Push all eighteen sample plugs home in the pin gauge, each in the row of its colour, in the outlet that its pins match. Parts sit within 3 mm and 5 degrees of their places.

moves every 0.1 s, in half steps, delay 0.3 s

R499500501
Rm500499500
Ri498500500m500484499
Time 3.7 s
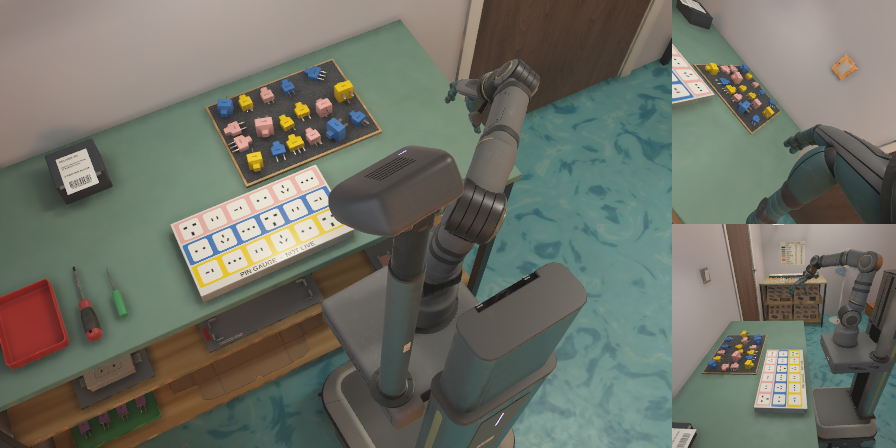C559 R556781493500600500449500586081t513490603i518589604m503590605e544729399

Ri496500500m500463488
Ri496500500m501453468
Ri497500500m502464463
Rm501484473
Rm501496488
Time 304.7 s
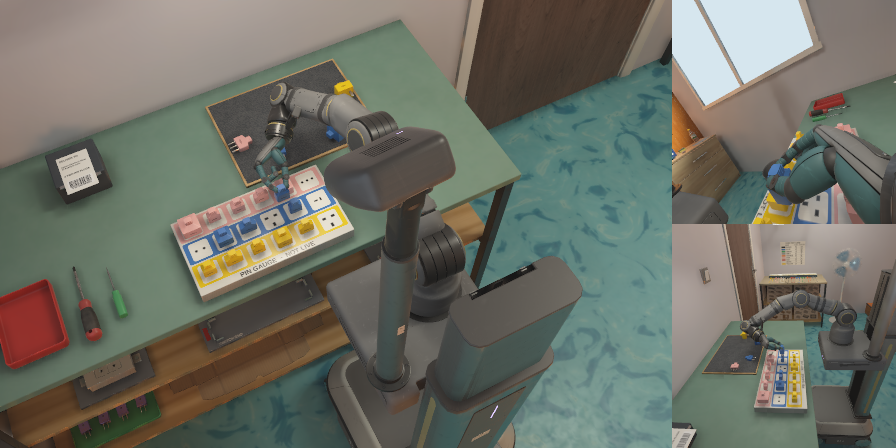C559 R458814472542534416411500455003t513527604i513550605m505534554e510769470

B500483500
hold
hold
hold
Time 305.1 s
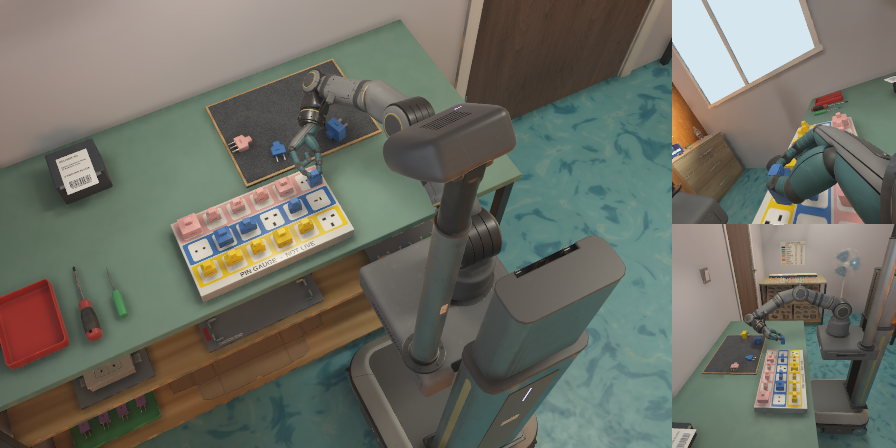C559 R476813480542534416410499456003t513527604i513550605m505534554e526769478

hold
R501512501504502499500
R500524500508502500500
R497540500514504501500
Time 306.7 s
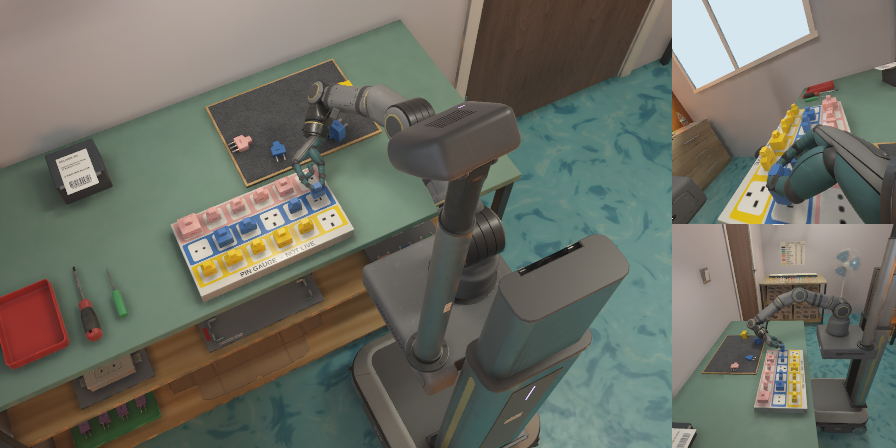C559 R476827480539543419409504459003t513527604i513550605m505534554e527772479

R500504500489504497500
R500508500487504498500
R500508500
R500510500
R500508500
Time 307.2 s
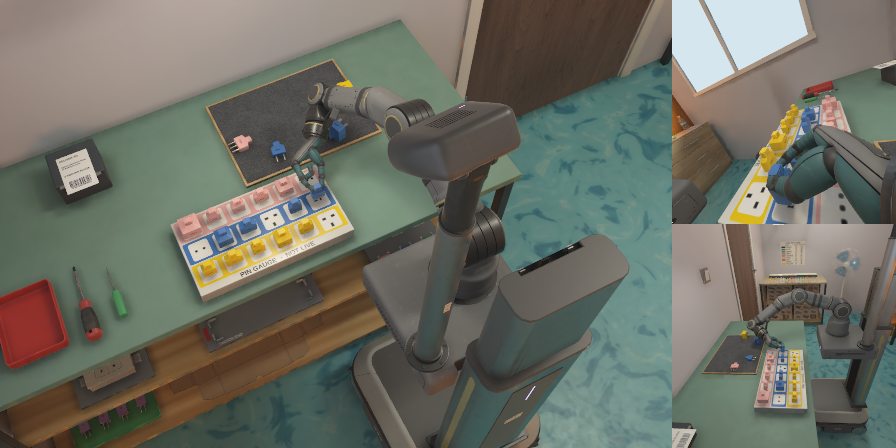C559 R475828480539540417409504460003t513527604i513550605m505534554e526773480

R501510501
R503510500
hold
hold
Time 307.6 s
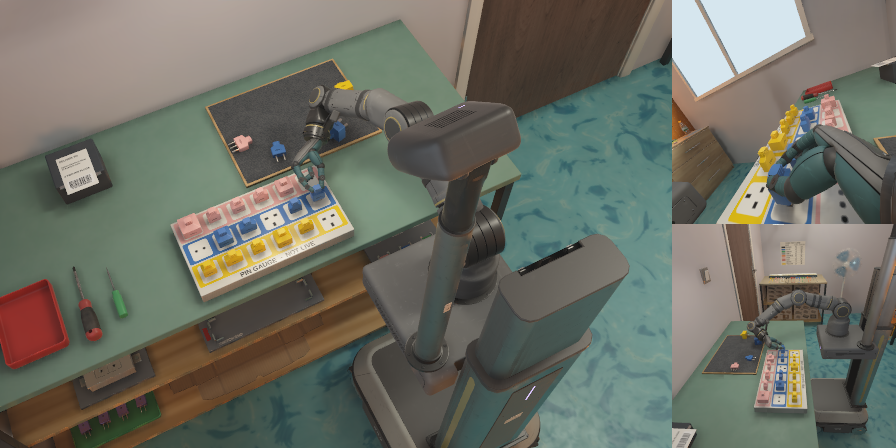C559 R475829480538537415408503460003t513527604i513550605m505534554e526776481

hold
R501508501
R500514503
R501520501
R501524501
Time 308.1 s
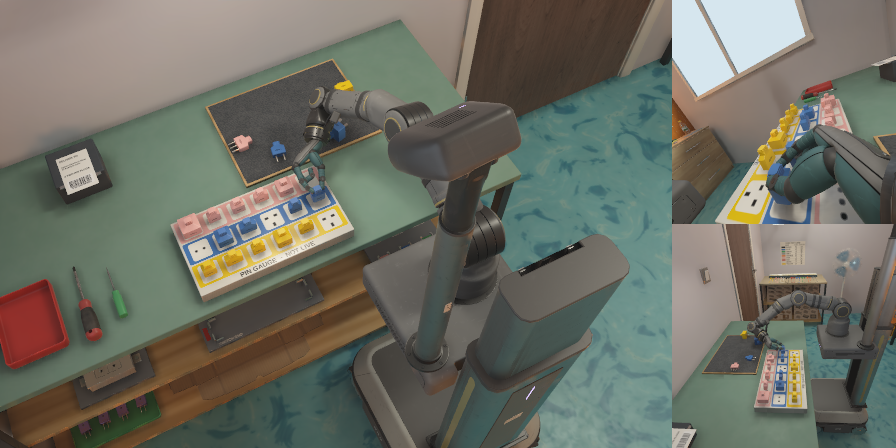C559 R475830480538537415408503460003t513527604i514550605m505534554e526776481

R503524500
R504526502
R504524502
R504520502
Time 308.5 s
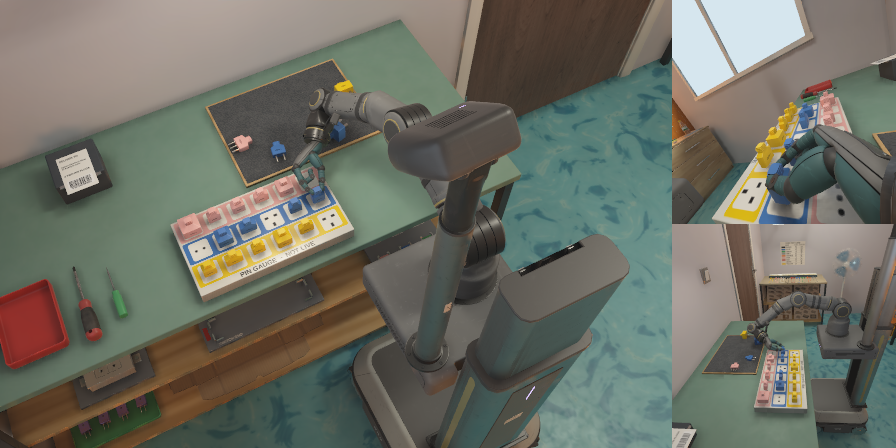C559 R475832481538537415408503460003t515527604i514550605m505534554e526778481

R503512500
R501504499
R501496499
R500492500
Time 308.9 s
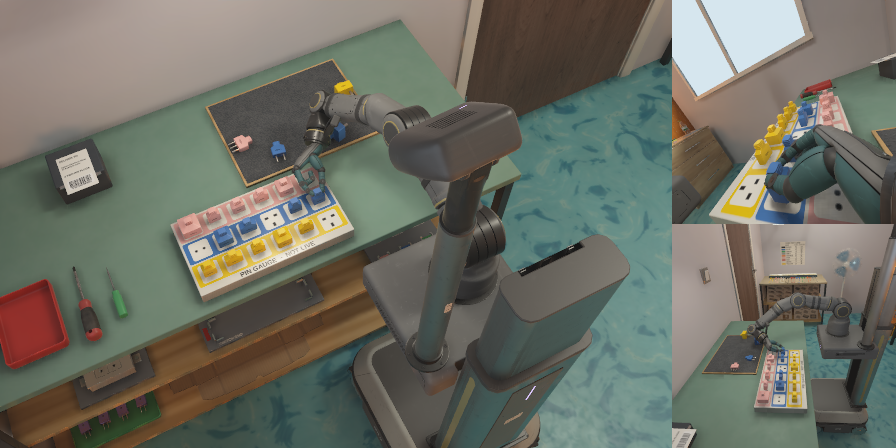C559 R475834481538537415408502460003t516527604i515551605m505534554e526780481

R500492500
R500492500
Rt504530486
hold
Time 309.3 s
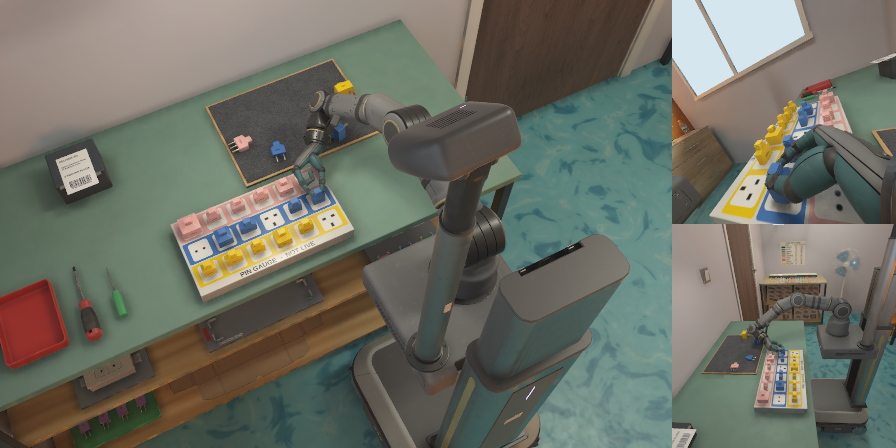C559 R475833481538537415408503460003t514527604i514550605m505534554e526779481

hold
R500498500t503523491i504477490
Rt501508498i501492498
Rt500499500i500501500
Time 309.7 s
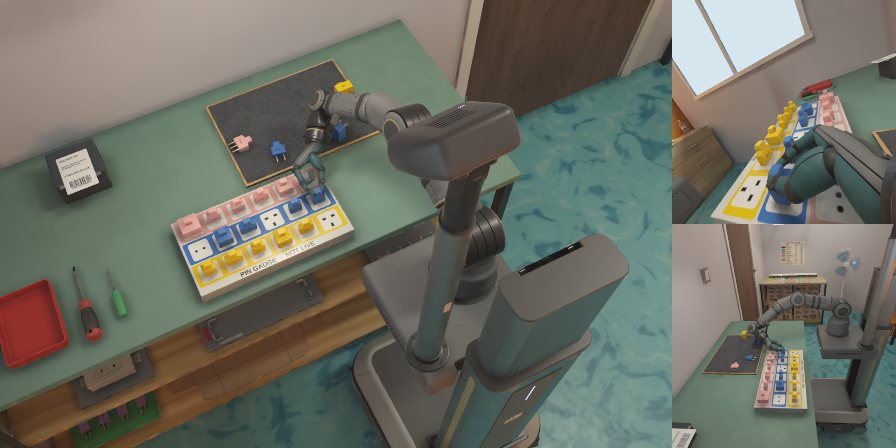C559 R475833481538537415408503460004t513526604i513551605m505534554e526778481

R500496500t500499500
R500488500t500499500i500502500
R500478503503500500500t501499500i500502500
R494464511511502503500t501495500i500506500m500500501
R486456523522504507500t501494500m501500503
R468458545545508514500t500496500m501501506
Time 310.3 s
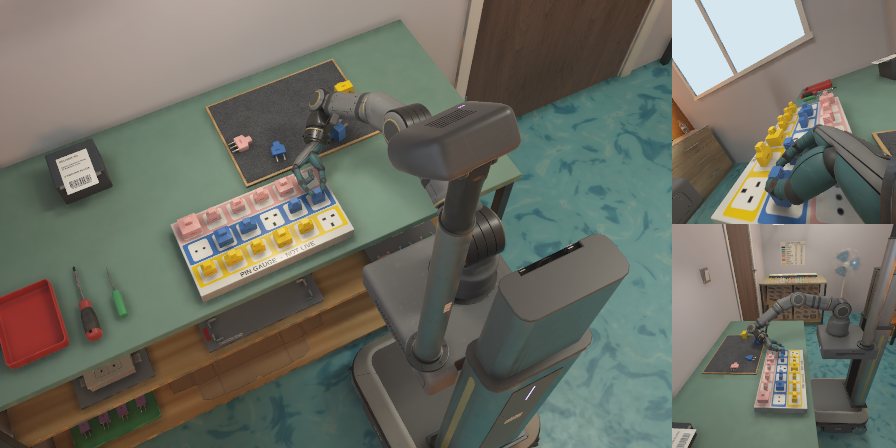C559 R475832481538537415408503460008t512523604i513553605m505534554e526778481

R454468566564510520500t500499500i500502500m500502506
R444478584579510528500m500502505
R440484595588508531500
R438488602593506534500
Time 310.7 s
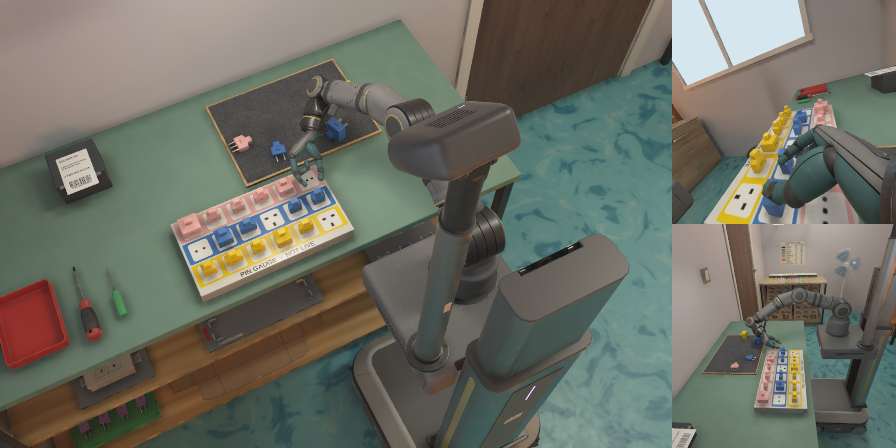C559 R472826485534551421407505463016t513518604i513558605m505535558e526772480

R438492607593506534500m500501501
R437494609595504536500
R441498608590504534500
R450508594581502529500
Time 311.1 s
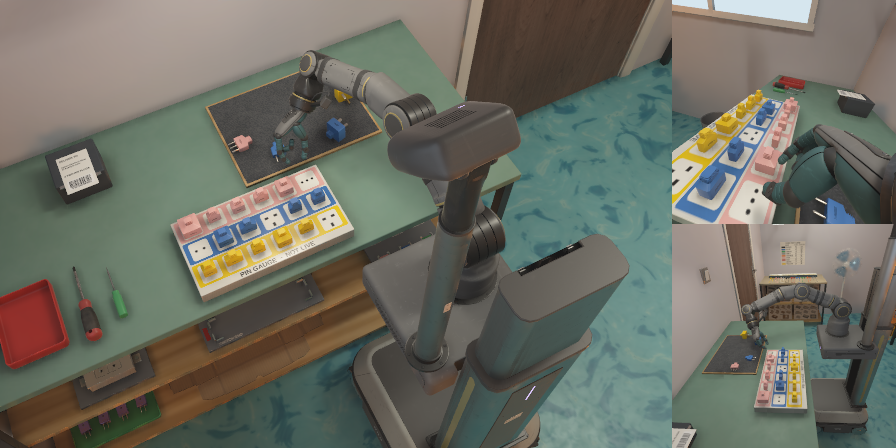C559 R460825503517589459405505470016t513519604i513559605m505536561e526764475

R460520574565502524500
R474530548545500516500
R486530526525500510500
hold
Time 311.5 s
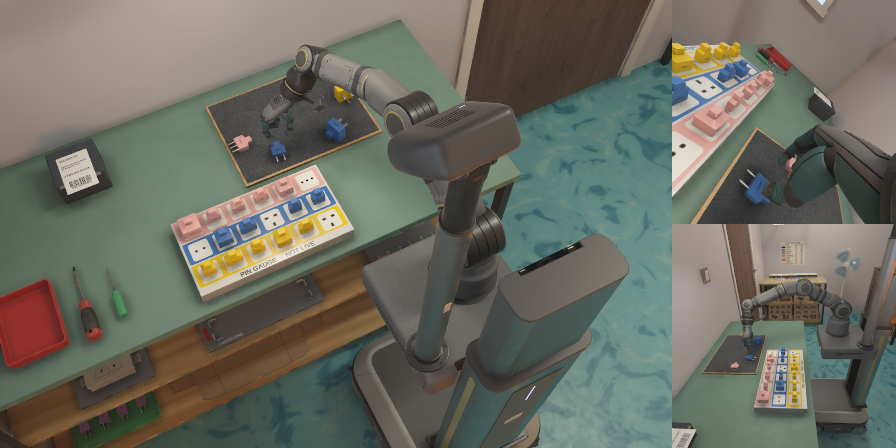C559 R452826519502600498404502473017t513519604i513559605m505537562e526760473

R500512503
hold
hold
hold
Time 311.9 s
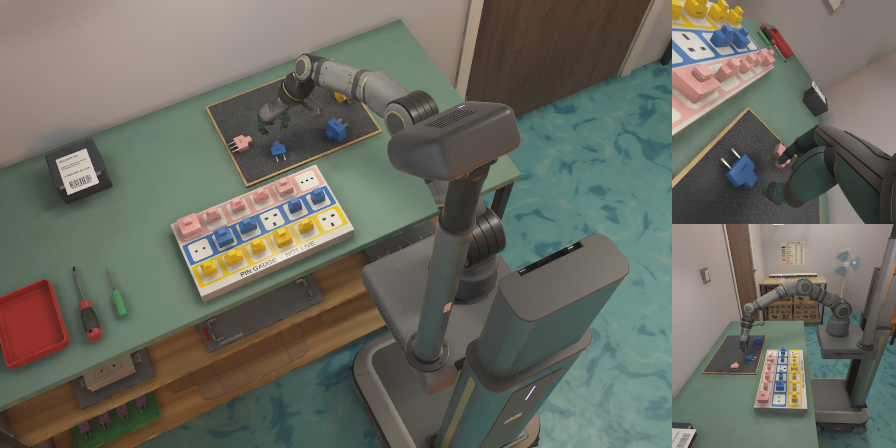C559 R449830524497599513404500473017t513519604i513559605m505537562e526760473

hold
R501512501
R501524501500498500500
R500542503501496501500
R500550503501494501500
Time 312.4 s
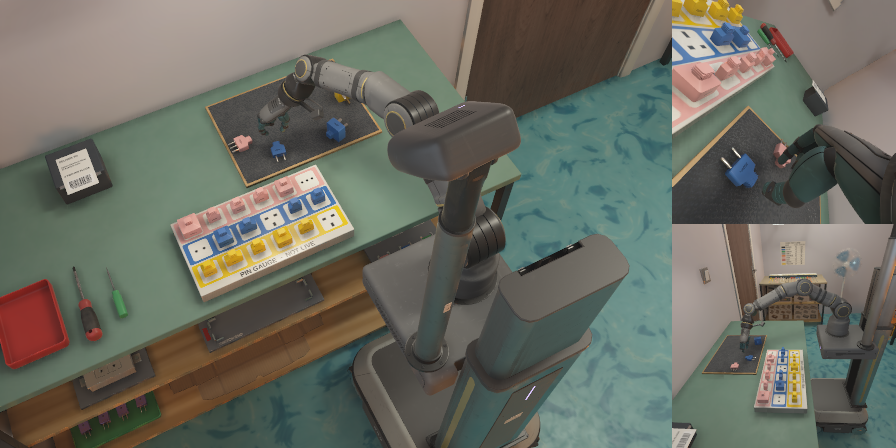C559 R449830524497599513404500473017t513519604i513559605m505537562e526760473

R500552503
R501550501
R503540500
R501530499
